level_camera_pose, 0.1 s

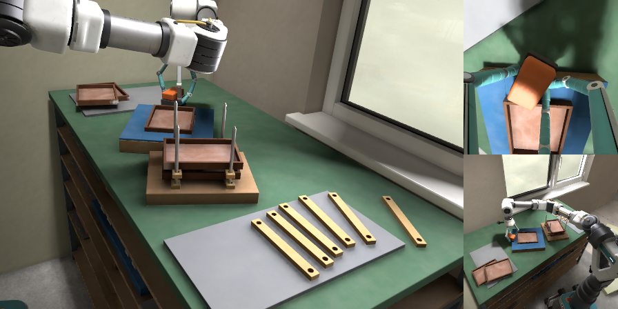R -145 430 1241, -3 100 -4, 90 1 -43, 35, tips 0 -43 199, 4 13 194, -5 14 194. Base. Camera 1290, 4 44 90, 100 -8 0
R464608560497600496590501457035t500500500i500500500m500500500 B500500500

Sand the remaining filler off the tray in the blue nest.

R463608560496600496591502458020t500535492i488483492m510474492
